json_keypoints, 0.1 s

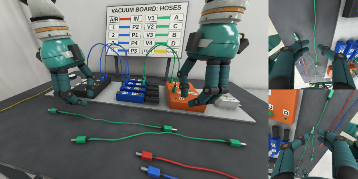R 398 -139 119, -5 6 -100, -98 -21 3, 22, tips 0 -20 145, 12 18 146, -12 19 147. L 429 142 98, 1 -15 -99, 95 -30 5, 22, tips 0 20 145, 12 -19 147, -12 -19 147. Base. Head 0 29. Camera 199 0 247, 88 0 -48, 0 -100 0
{"right": {"points": [403.9, -145.8, 239.0, 419.0, -134.6, 118.6, 377.8, -143.6, 120.0], "thumb": [0.0, -20.3, 145.4], "index": [11.5, 18.5, 146.2], "middle": [-11.5, 19.4, 146.7]}, "left": {"points": [427.8, 159.9, 216.3, 448.6, 135.2, 98.8, 408.5, 148.0, 96.6], "thumb": [0.0, 20.2, 145.1], "index": [11.5, -18.7, 146.7], "middle": [-11.5, -19.2, 146.6]}, "base": [0.0, 0.0, 0.000], "head": [0.001, 0.500]}

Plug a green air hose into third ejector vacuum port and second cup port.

{"right": {"points": [379.5, -152.0, 237.5, 391.2, -156.5, 116.3, 351.0, -168.6, 120.2], "thumb": [0.0, -20.0, 145.5], "index": [11.5, 18.0, 146.3], "middle": [-11.5, 20.2, 146.8]}, "left": {"points": [410.4, 125.8, 213.6, 428.0, 113.4, 93.7, 388.9, 128.4, 93.8], "thumb": [0.0, 19.9, 145.1], "index": [11.5, -18.0, 146.6], "middle": [-11.5, -19.1, 146.5]}, "base": [0.2, 0.0, 0.000]}
